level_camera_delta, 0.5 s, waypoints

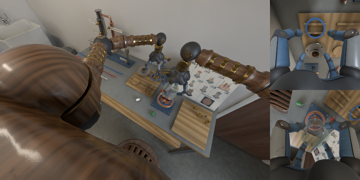R 249 549 395, 0 100 0, 74 0 67, 93, tips 0 -57 178, 56 0 178, 0 56 178, -56 0 178. L 187 662 714, 0 100 0, 20 0 -98, 118, tips 0 69 179, 68 0 179, 0 -69 179, -68 0 179. Camera 1609, 0 82 57, 100 0 0

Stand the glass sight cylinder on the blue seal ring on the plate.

R500570499500500500485t500512497i484499496m499484496r517499496 L500500500500500500501t500500500i500500500m500500500r500500500
